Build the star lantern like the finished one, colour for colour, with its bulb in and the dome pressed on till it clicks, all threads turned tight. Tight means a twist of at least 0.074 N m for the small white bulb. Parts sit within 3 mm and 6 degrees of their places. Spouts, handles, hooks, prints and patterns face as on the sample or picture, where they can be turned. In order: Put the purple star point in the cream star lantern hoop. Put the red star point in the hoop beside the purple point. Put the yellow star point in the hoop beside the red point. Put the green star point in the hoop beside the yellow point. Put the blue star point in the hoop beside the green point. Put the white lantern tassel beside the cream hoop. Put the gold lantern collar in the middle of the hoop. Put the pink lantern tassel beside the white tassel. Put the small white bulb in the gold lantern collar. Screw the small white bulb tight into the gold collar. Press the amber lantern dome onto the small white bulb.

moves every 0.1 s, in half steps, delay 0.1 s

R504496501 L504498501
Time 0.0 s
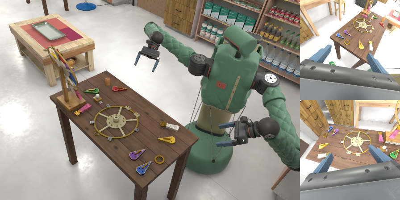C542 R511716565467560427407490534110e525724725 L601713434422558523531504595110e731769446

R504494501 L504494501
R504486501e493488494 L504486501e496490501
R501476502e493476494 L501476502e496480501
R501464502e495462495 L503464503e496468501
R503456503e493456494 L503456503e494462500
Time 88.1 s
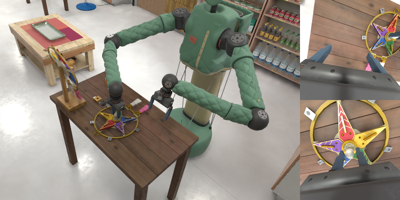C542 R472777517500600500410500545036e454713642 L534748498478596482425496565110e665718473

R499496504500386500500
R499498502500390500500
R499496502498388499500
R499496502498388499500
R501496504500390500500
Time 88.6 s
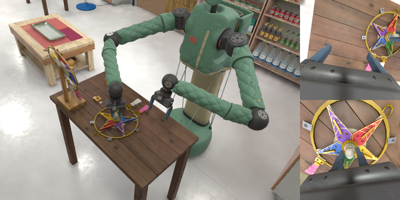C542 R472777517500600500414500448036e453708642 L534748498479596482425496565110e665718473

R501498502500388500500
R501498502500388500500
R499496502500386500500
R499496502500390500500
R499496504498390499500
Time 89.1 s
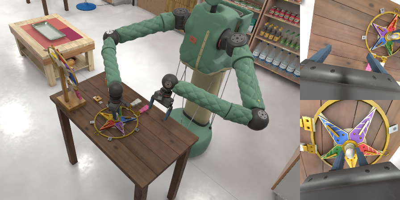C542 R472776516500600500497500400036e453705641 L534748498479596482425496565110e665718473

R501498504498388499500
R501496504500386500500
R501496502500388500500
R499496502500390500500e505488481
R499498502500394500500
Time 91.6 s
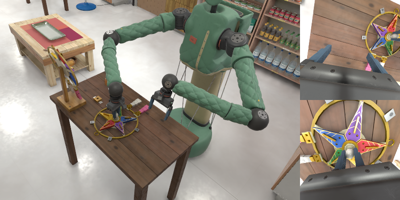C542 R472777516500600500426500432024e453707642 L534748498478596482425496565110e665718473

R498498506500612500500
R498498506500614500500
R498498506500612500500
R499498504500612500500
R499498504501612498500e510518488
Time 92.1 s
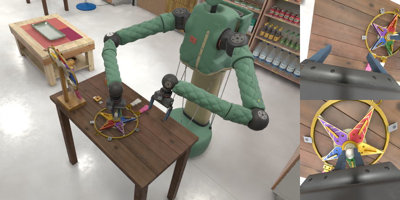C542 R472777516500600500403500525024e454712642 L534748498479596482424496565110e665718473

R499498504501610498500
R499498504502612501500
R499498504502612501500
R501498504500612500500
R501500504500612500500
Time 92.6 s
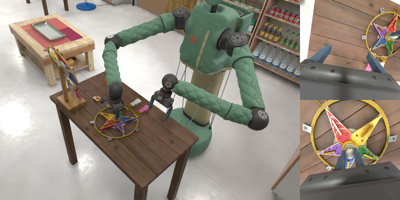C542 R472777516500600499479501598024e455716643 L534748498479596482425496565110e665718473

R501500504502610501500
R499500504502610501500
R501500504500612500500
R501500504500606500500
R499498504501566498500
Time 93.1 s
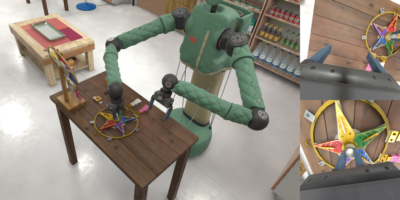C542 R472777517500600500562500578024e456722643 L534748498478596482424496565110e665718473

hold
R499498504500504500500
hold
hold
R499498504502500501512
hold
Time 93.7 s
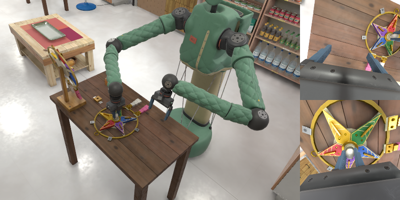C542 R472777517500600500571500570028e457723643 L534748498479596482424496565110e665718473

hold
hold
R502496501500492500500
R504496501498454499500
R501496502498414499500
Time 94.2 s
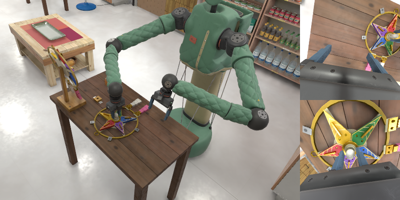C542 R472777517500600500562500579036e456722643 L534748498478596482425496565110e665718473

R501496504500394500500
R499496502500388500500
R499496502500386500500
R501498502500386500500
R501496502498388499500
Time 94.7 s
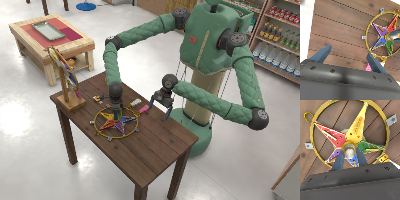C542 R472777517500600500468500595036e455716642 L534748498479596482425496565110e665718473

R499496502498390499500
R499496504500388500500
R501498504500388500500
R501496502500386500500
R499498502498388499500
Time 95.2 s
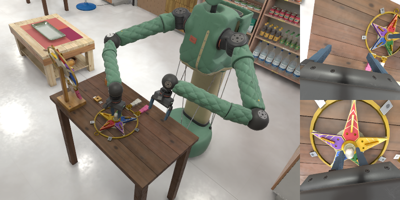C542 R472777517500600500403500526036e454712642 L534748498479596482425496565110e665718473

R499496502498386499500
R499496504500390500500
R501496504500388500500
R501496502500388500500
R501498502498388499500
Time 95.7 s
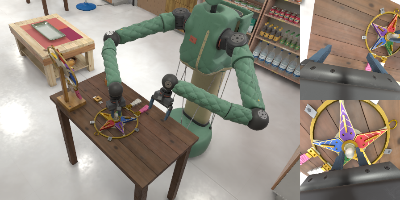C542 R472777517500600500433500425036e453708642 L534748498479596482425496565110e665718473

R501498502500388500500
R499496504500388500500
R499494502500386500500
R499498502500388500500
R501498502500388500500
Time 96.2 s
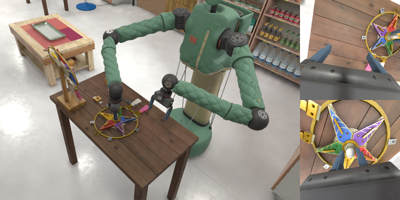C542 R472777517500600500518500402036e452704641 L534748498479596482425496565110e665718473

R501496502500390500500
R501496504500388500500
R499496504500386500500
R499496502501398498500
R499496502501434498500
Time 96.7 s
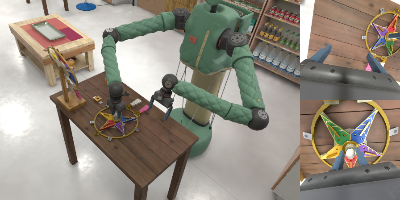C542 R472777517500600500594500466036e452702641 L534748498479596482425496565110e665718473

R501498502498474499500
hold
R501498502500500500487
hold
hold
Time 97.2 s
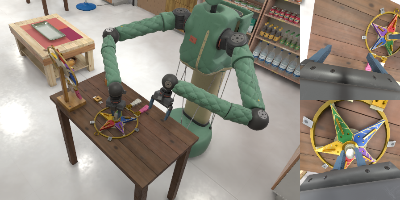C542 R472777517500600500596500471024e452701641 L534748498479596482425496565110e665718473

hold
R499498504500508500500
R499498504500544500500e506504487
R499498504500584500500
R499498504500606500500
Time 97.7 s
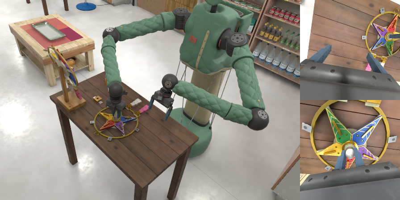C542 R472777517501600500584500445024e452701641 L534748498479596482424496565110e665718473

R499498504500612500500
R499498504500612500500
R499498504500612500500
R499498504502612501500
R499498504502612501500
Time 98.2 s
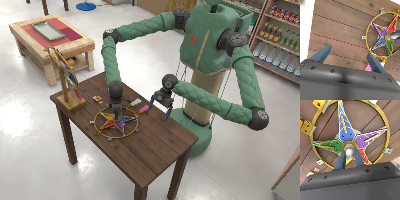C542 R472777516500600500500500400024e452704641 L534748498479596482425496565110e665718473

R499498504500612500500
R499498504500612500500
R498498506500612500500
R498498506500610500500
R499498504502612501500
